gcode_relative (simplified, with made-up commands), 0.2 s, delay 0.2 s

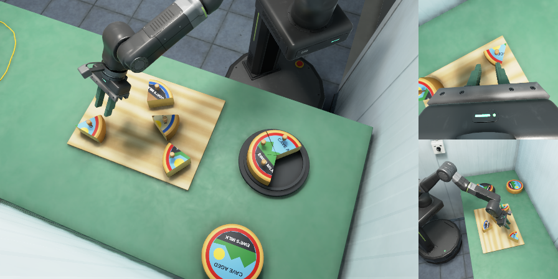R 203 -794 960, 22 -52 -83, -92 -39 0, 32. Camera 744 -684 1826, -35 14 -92, 38 92 0

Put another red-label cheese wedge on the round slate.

G91 G1 X-4.5 Y-5.1 Z0.3
